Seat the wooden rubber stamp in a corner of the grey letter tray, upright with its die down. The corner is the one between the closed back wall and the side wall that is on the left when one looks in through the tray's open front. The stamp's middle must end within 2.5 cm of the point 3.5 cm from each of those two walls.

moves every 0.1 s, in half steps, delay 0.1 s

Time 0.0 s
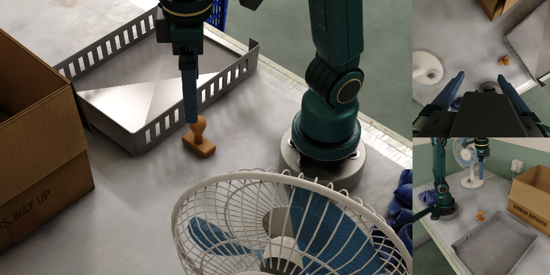C546 R493655413500600500500500600080

hold
R501506511500504500500
R500514527500512500500
R500526548500522500500
R500538565500534500500
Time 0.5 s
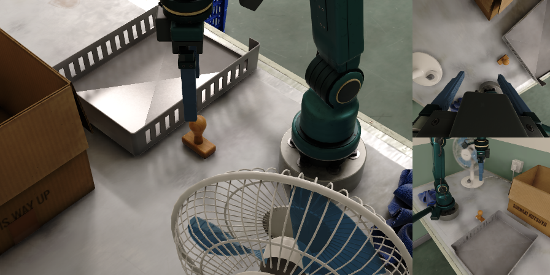C546 R493657416500600500506500600080

R499546573500542500500
R501548573500546500500
R501550567500548500500
R500552563502548501500
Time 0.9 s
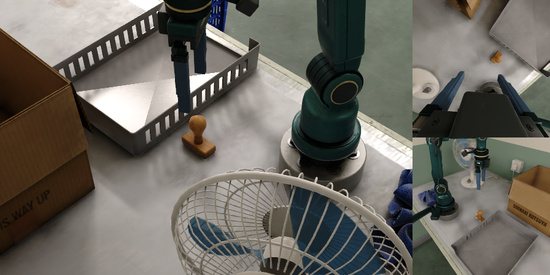C546 R493665429500600499531501595080

R499556558502548501500
R500558556502548501500
R501566552501548498500
R500576548501546498500
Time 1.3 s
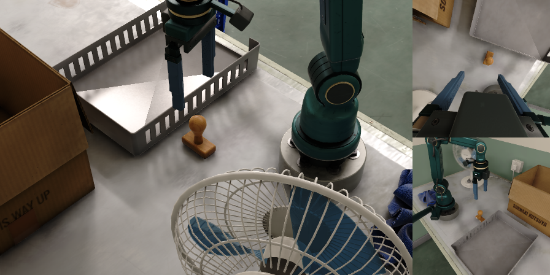C546 R493675438500600499557501582080

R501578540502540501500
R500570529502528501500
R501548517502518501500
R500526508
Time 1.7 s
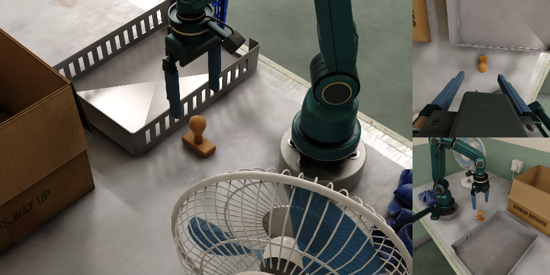C546 R493687444500600500572500570080

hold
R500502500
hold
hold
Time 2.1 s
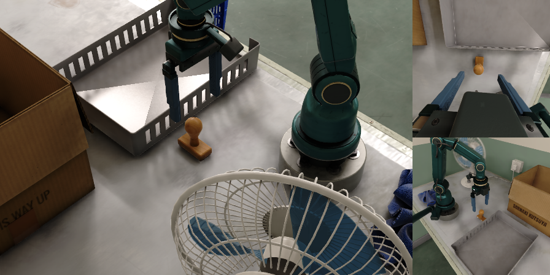C546 R493688444500600500573500569080

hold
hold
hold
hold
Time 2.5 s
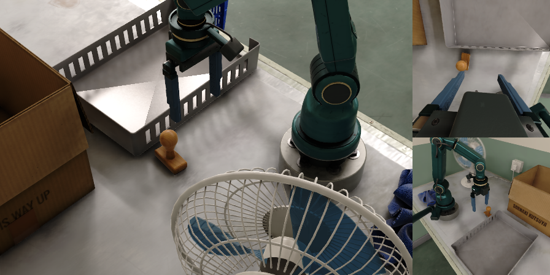C546 R493688444500600500573500569080

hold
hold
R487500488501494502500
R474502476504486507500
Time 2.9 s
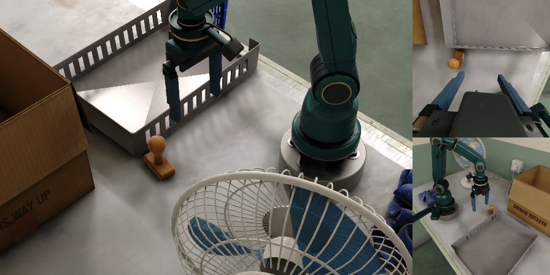C546 R493688444500600500572500569080

R458504465509478513500
R452506459513470519500
R447510455515466521500
R446516457515464521500
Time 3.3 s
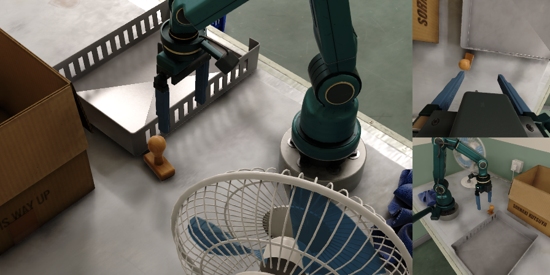C546 R485689437490599506561501580080

R448530464515464521500
R454544474513468519500
R465552485509476513500
R476554495
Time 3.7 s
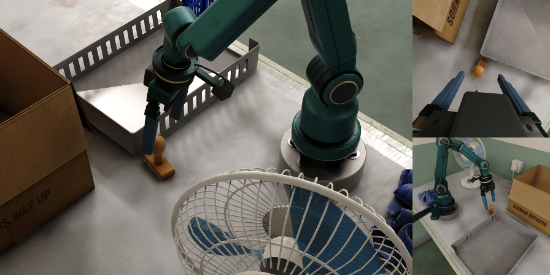C546 R477695432478597511544500590080

R485548502
R491538503
R495524503
hold
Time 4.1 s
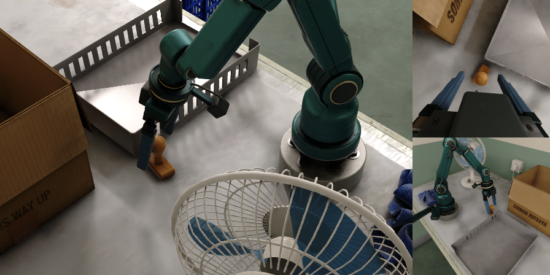C546 R475703432477597511542500591080

hold
hold
R500500500500500500460
R500500500500500500460
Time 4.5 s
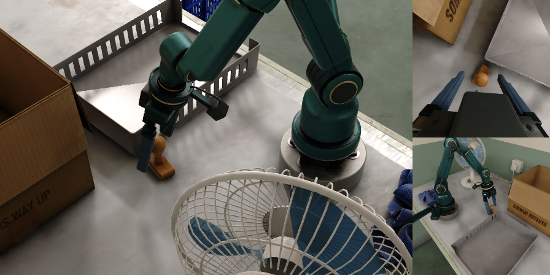C546 R475703432477597511543500591062

R500500500500500500460
R500500500500500500460
hold
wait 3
R500486500
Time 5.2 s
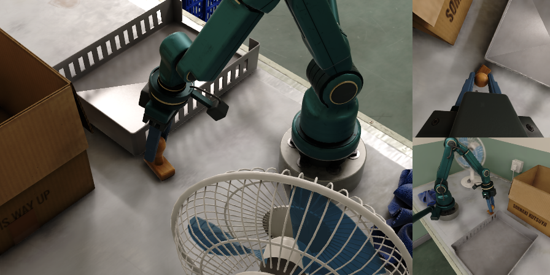C546 R475703432477597511543500591029

R500470500
R498446501499498502500
R498426501500496500500
R496404505500490500500
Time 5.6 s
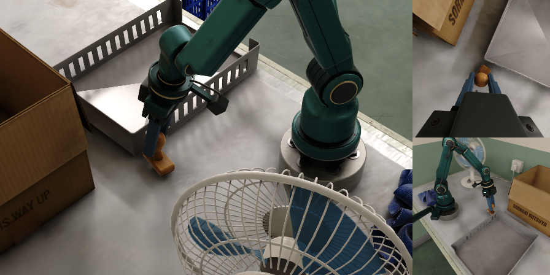C546 R475697432476597511542500591029

R492396512500486500500
R478416539500480500500
R464450566500478500500
R453484588500478500500
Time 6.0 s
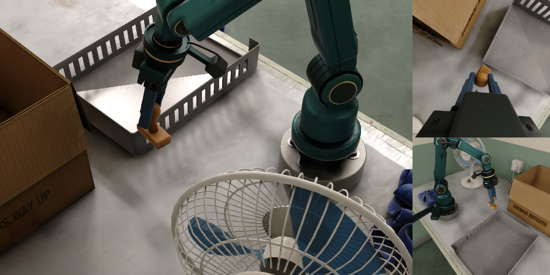C546 R472682436476597508534501594029

R452504590502482501500
R461516574502486501500
R472522552
R483516528502496501500
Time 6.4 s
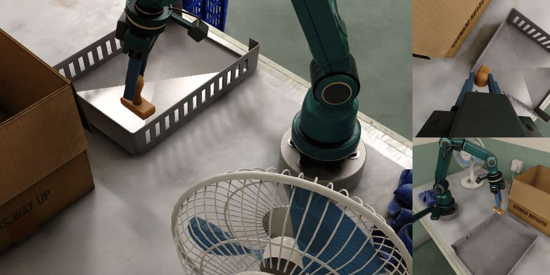C546 R465682450475597505524501597029

R492510512502498501500
hold
hold
R500500500
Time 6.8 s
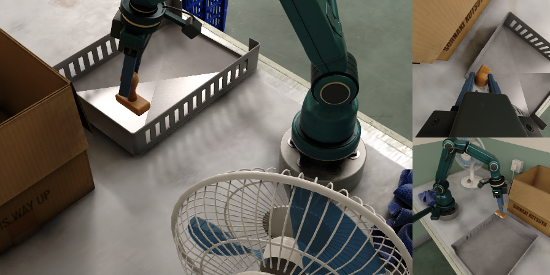C546 R463684452475597506523500597029

R500502500
R500514500
R500532500
R500558500
R500576500
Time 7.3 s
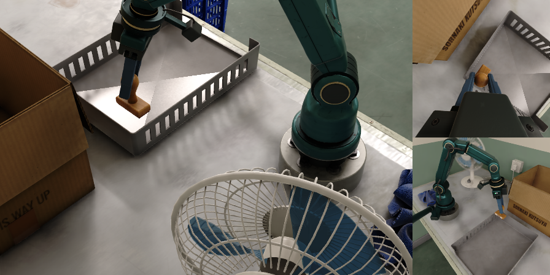C546 R463687452475597506523500597029

R500574500
R500562500
R500544500
R500532500
